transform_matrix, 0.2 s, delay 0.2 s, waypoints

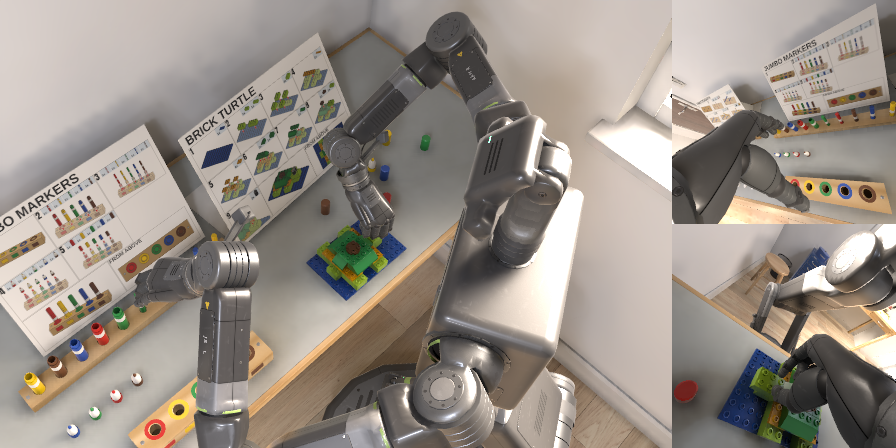R 236 -267 67, -1 2 -100, -87 49 1, 5, tips 15 32 124, 16 60 125, 6 44 74, -10 40 66, -21 39 59. L 470 135 336, 0 0 -100, -100 0 0, 96, tips 15 12 123, 21 -106 124, 4 -106 125, -13 -107 122, -28 -104 102. Base. Camera 92 596 1455, 14 -51 -85, -95 -32 4
right matrix: -0.488 -0.873 -0.006 0.236 -0.873 0.488 0.016 -0.267 -0.011 0.013 -1.000 0.067; gripper: 0.005; thumb: 0.015 0.032 0.124; index: 0.016 0.060 0.125; middle: 0.006 0.044 0.074; ring: -0.010 0.040 0.066; little: -0.021 0.039 0.059
left matrix: 0.000 -1.000 -0.003 0.470 -1.000 0.000 0.001 0.135 -0.001 0.003 -1.000 0.336; gripper: 0.096; thumb: 0.015 0.012 0.123; index: 0.021 -0.106 0.124; middle: 0.004 -0.106 0.125; ring: -0.013 -0.107 0.122; little: -0.028 -0.104 0.102
base: 0.000 0.000 0.000

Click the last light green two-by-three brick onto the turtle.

right matrix: -0.500 -0.866 -0.004 0.236 -0.866 0.499 0.013 -0.267 -0.009 0.010 -1.000 0.064; gripper: 0.000; thumb: 0.016 0.038 0.123; index: 0.016 0.055 0.124; middle: 0.006 0.044 0.073; little: -0.021 0.040 0.059
left matrix: 0.000 -1.000 -0.002 0.470 -1.000 0.000 0.000 0.135 0.000 0.002 -1.000 0.336
